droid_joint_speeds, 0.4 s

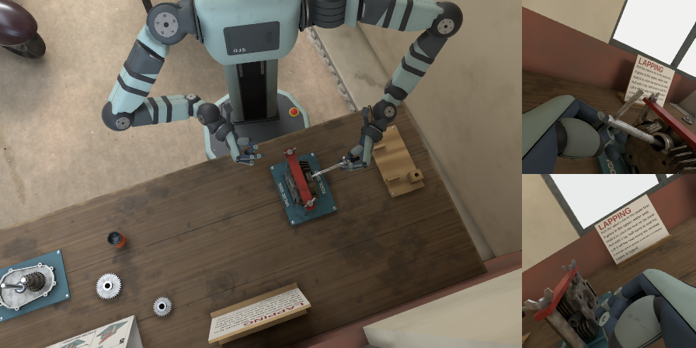R joints 50 44 57 131 -68 25 -70, 378 -14 101, 28 95 -17, 96 -29 -1, 0, tips 17 37 67, 15 40 104, 5 37 62, -8 34 55. L joints 108 74 16 119 -39 -3 -31, 445 208 112, 19 -93 -30, -98 -21 1, 0, tips 12 -51 97, 19 -37 103, 4 -26 96, -9 -37 47. Torso joints 771. Base. Camera 834 -45 1335, -31 2 -95, 13 99 -2

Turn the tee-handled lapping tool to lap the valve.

[0.02, 0.01, 0.00, 0.00, 0.02, 0.01, 0.02, 1.00, 0.000, 0.000, 0.000, 0.000, 0.000, 0.000, 0.000, 0.000, 0.000, 0.000, 0.000, 0.000, 1.18, -0.08, -0.16, 0.28, 1.86, 0.17, 2.13, 1.00, 0.000, 0.000, 0.000, 0.000, 0.000, 0.000, 0.000, 0.000, 0.000, 0.000, 0.000, 0.000, -0.003, 0.000, 0.000, 0.000]
